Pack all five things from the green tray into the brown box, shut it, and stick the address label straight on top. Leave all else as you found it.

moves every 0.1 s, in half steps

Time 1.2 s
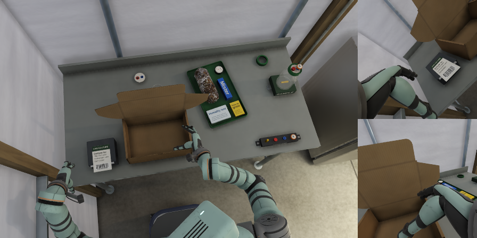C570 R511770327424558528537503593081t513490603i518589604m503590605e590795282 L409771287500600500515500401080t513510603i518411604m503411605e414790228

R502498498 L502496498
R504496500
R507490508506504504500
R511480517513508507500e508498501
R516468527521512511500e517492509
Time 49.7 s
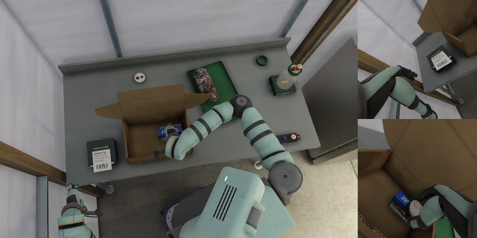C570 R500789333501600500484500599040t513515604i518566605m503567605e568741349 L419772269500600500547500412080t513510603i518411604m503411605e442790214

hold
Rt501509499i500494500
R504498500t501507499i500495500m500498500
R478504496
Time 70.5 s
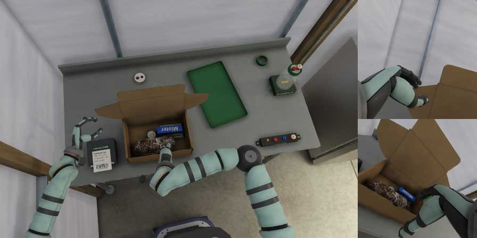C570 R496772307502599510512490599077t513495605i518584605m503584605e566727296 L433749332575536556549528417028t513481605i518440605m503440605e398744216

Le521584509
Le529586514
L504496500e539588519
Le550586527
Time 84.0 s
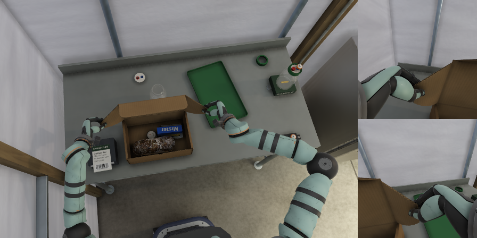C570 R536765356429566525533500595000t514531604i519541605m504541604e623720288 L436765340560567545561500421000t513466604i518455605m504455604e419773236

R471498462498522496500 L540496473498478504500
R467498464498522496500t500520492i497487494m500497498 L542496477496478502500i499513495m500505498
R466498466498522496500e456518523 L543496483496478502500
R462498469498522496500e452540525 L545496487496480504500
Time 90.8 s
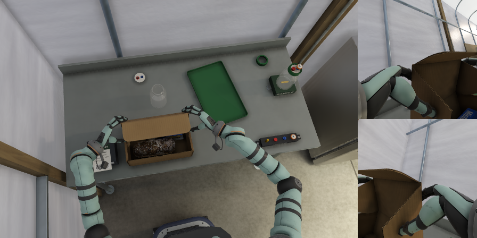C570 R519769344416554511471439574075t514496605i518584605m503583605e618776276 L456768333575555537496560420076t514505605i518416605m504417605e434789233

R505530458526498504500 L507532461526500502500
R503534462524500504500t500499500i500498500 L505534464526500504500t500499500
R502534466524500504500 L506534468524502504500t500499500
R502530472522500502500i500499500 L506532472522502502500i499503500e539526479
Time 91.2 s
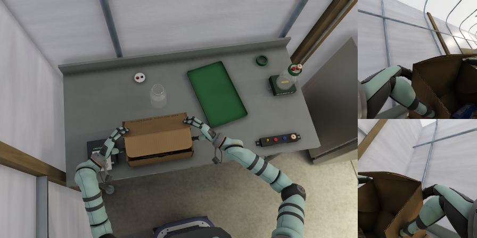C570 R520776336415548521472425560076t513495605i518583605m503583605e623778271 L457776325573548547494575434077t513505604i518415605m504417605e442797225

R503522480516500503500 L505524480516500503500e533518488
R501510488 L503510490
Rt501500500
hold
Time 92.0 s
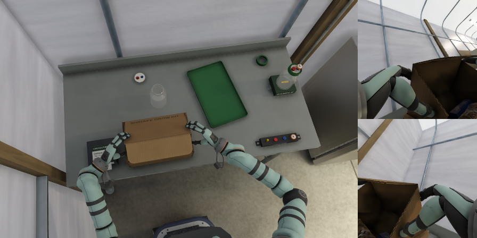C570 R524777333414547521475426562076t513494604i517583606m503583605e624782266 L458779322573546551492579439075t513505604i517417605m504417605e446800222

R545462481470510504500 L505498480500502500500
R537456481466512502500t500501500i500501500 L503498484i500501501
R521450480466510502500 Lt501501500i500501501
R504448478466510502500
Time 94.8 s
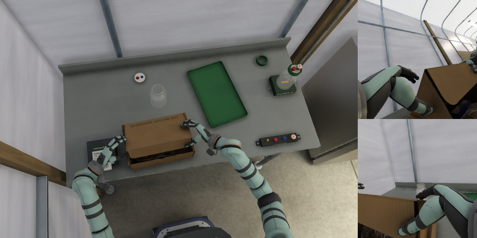C570 R517780332418556494481482596076t516494604i517580607m506585605e603793265 L453777319573546551492579439059t513496605i518424605m504425605e443800220

R507534483528494506500t498500500i500501500 L468504468501482508500t500489500i500511500m500512500
R507534479526498506500i500500499 L476520450501474512500t500488500i500512500m500512500
R506528475522498504500i500498500m499500500 L477526433501472514500t500489500i500511500m500512500
R506522470518498503500t497503501i500499500 L477528427499470516500t500490500i500510500m500505500e536530417
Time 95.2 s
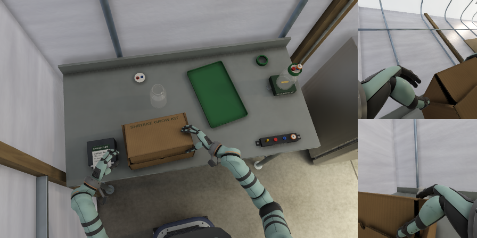C570 R518786328416554502480464591081t516492604i517581606m506590604e605798256 L447782307557552564496579438033t513484605i518437606m504439605e445804207

R508518465514500503500t497504501m499496501 L477530427499470516500t500497500m500505500e542524417
R509516463510500503500t498504501m499494501 L477532425501470516500t500496500e531512406
R509516461t497504501i500497501m499493502 L475534426501470516500t500498499i500503499m500502500e521502398
R505522462504500500500m499491502 L473540434501470516500t500491498i500507498m500503499e517496403
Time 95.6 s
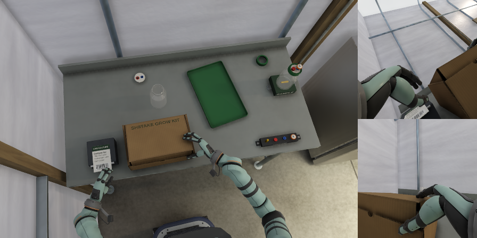C570 R520790321415552506481458589076t514497605i518581607m506590605e608802247 L440790291533558574502578438025t513480604i518443605m504442605e453808186

R506522466t498499500i500497501m499491502 L470546446499470516500t500499500i500501500m500501500e518490417
R506524470t500499500i500499500m499491501 L474542466499470516500i500498500e522492440
R506530475t499500500i500505499m498497501 L483530487501470516500i500496501e530498470
R505510486496498500500t500504501i500502499m498498500 L490522505499470514500e538506495
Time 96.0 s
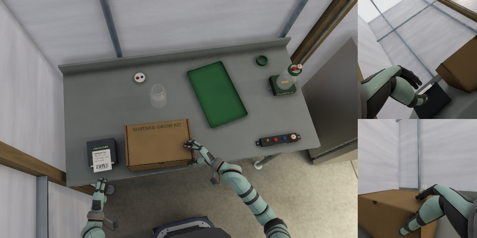C570 R521796315415552506481458588074t513497605i517580607m505587606e610804240 L434799285507561579507579439023t513479605i518443605m504443605e458806172

R502470498490498499500t499497499i500507498 L491516515499470516500e547510515
R495448520486498495500t500496499 L492510525501474514500e544512529
R486446553484498495500 L490506535501480510500e531512540
R479452576482498495500 L492504531500488506500e517508535
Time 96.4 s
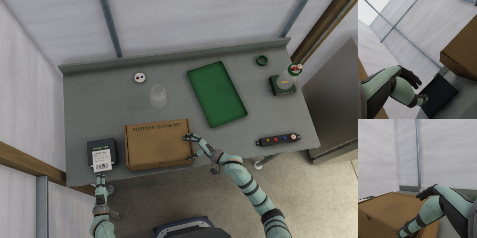C570 R519786323416555498478469592078t513493604i517582606m504585606e607801250 L432802292488560579510580441024t513479605i518442605m504443605e466809178

R478456588479498493500 L497500516e507504518
R480460582481498493500 L500498502500498500500e502500504
R484466563486498497500 L502496496
R491476541492500499500
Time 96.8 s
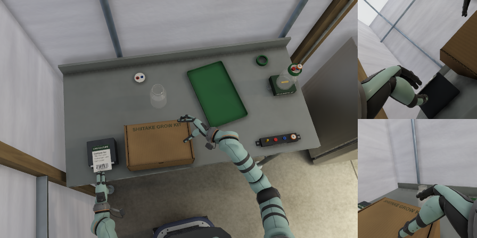C570 R515779339418557489475482595078t513493604i517583606m504585606e601790270 L431802293486560579511580441024t513479605i518442605m504443605e467809180

R497486516
R500494502
hold
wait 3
L500498500
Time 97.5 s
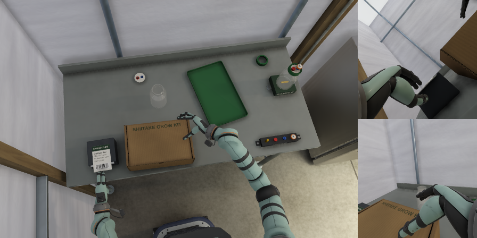C570 R514778340418557490475482595078t513493604i517583606m504585606e600788272 L431802293487560579511580441024t513479605i518442605m504443605e467809180

hold
L500498498
hold
hold
L499496514e489502515
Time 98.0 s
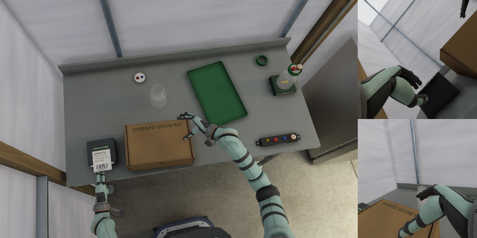C570 R514778340418557490475482595078t513493604i517583606m504585606e600788272 L431802293487560579511580441024t513479605i518442605m504443605e467809180

L498496528e480502525
R500496500 L496496532e480502529
L496496528e480502527
L499496516e487500517
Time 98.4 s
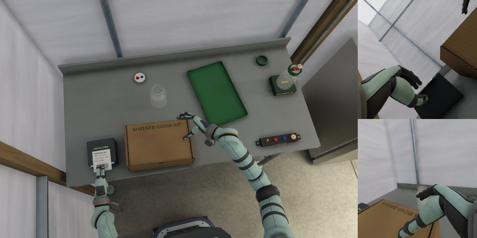C570 R514778341418557490475482595078t513493604i517583606m504585606e600788272 L430802300487560579511580441024t513479605i518442605m504443605e463809185

L500496504e496500506
Le500500502
hold
Rt500503500i500502499m500498500 Lt500496500i500503500m500502500
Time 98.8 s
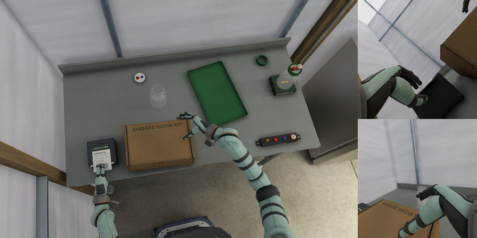C570 R514778341418557490475482595078t513493604i517583606m504585606e600788272 L430802301487560579511580441024t513479605i518442605m504443605e462809186

Rt500508500i500496499m500492500 Lt500494500i500505500m500505500
R500498498t500512500i500493499m500489500 Li500505500
Rt500511500m500489500 Lt500495500i500505500m500505500
Rt500511500i500492499m500488500 Lt500495500i500505500m500505500
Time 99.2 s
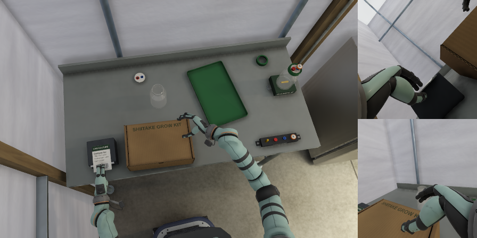C570 R514778341418557490475482595059t513504605i517576606m504575606e600788272 L430802301487560579511580441013t513473605i518447605m504447605e462809186

Rt500511500i500489500m500488500 Lt500495500i500505500m500505500
Rt500511500i500488500m500488500 Lt500495500i500506500m500505500
Rt500510500i500488500m500488500 Lt500495500i500506500m500505500
Rt500510500i500488500m500489500 Lt500495500i500506500m500503500
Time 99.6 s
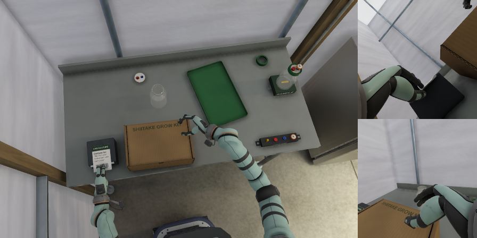C570 R514778341418557490475482595034t513516605i517564605m504561606e600788272 L430802301487560579511580441004t513469605i518453606m504452606e462809186

Rt500509500i500492500m500494500 Lt500495498i500503499m500502499
Rt500504500i500494500m500496500 Lt501491496i499505497m500503498
Rt500501499i500498499m500498499
Rt500507498i500494499m500496499
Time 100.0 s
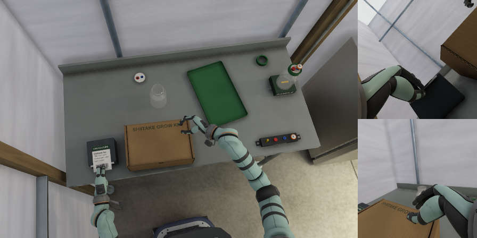C570 R514778341418557490475482595019t513523605i517555605m504554606e600788272 L430802301487560579511580441002t513467604i518454605m504452605e462809186

Rt500503499i500498499m500499499 Lt500494498i500505498
Rt500508498i500495499m500498499 Lt500493498i500506498m500504498
Rt501511497i500494498m500497499 L502492494t501492498i500507498
Rt501510497 L501482490t501491497m500505498e500500498
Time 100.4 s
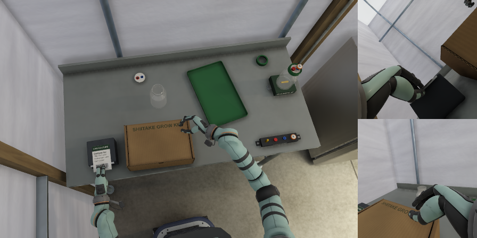C570 R514779341418557490475482595007t513531603i517550604m504552604e600788272 L430801301486560579510580441000t513465604i518453605m504452605e462809186

Rt500494502i501504502m500502501 L503472486i499509497e494498494
Rt499490503 L505462482t501492497i499510496m500505498e489498493
L505448480t501491497i499509496e484498495
Ri500502500 L505436484t501490496i499509496m500504498e474496500
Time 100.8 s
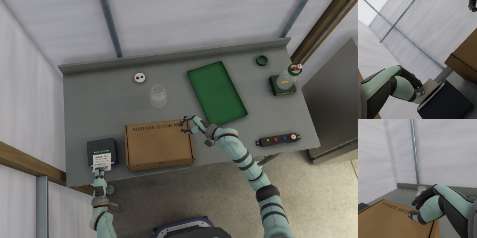C570 R514778340418557490475482595014t513527604i518553606m504553605e600788272 L431793297487560579511580441000t513464603i518456605m503455604e460809184

L511424491t501488495e469494510
L524418498500502500500t501487495i499510496m501505498e468496524
L537418509t501486494i498510495e475498542
L549422519500502502500e486500559
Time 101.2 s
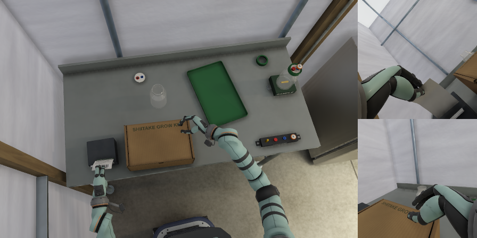C570 R514779341418557490475482595016t513525604i518553605m504553605e600788272 L436777298487561578510579440000t513464603i518456605m504455605e454808189

L562434526t502484493i498512494m500506497e491498565
L571450533502502500500e490494563
L577472539e496494558
L581488542500502500500e510496553
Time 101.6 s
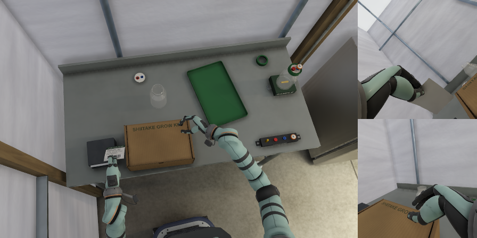C570 R514778341418557490475482595016t513525604i518553605m504553605e600788272 L451766305487560579509580440000t512464603i515456604m504456604e453807203

L583496542500504500500e508492552
L583498542e498488550
L581502542e494486555
L581500544500502500500e494480561
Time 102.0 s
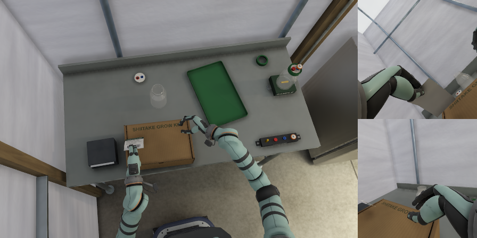C570 R514778341418557490476482595016t513525604i518553605m504553605e600788272 L469766316488560579508580440000t512464603i515456604m504456604e454805215

L581500544e504480562
L579500541500504498500e506478562
L569500535e500476558
L554498526e495474548
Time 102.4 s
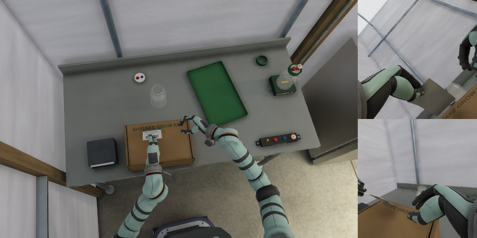C570 R514779341418557490476482595016t513525604i518553605m504553605e600788272 L486767326490560579508580440000t512464603i515456604m504456604e455801228

L529498514e494482528
L508496501500502500500e497494510
hold
hold
